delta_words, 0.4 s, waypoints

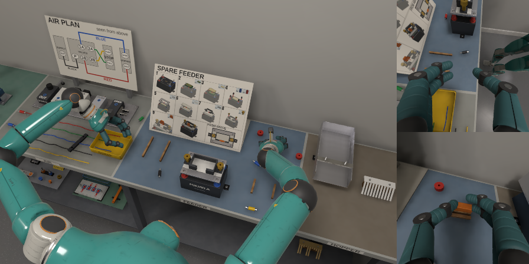R 277 1128 879, 28 57 77, 95 -25 -17, 18, tips 0 -17 144, 12 13 144, -12 22 146. L -314 1009 809, 61 78 -16, -25 -1 -97, 37, tips 0 27 145, 12 -27 147, -12 -26 147. Base. Camera 2054, -2 77 64, 100 3 0

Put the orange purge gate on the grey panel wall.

R left 10 up 22 near 6 tipaway 0 close 15t500505498i500500500m500492497 L right 0 open 1t500501500i500500500m500500500 B500500500
